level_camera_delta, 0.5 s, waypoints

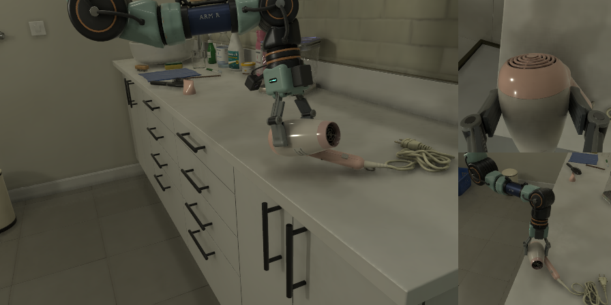R 109 238 651, 11 96 -27, 75 10 66, 72. Base. Camera 1214, -2 37 93, 100 6 0

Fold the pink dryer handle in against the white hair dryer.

R516511502523478522491 B500500500
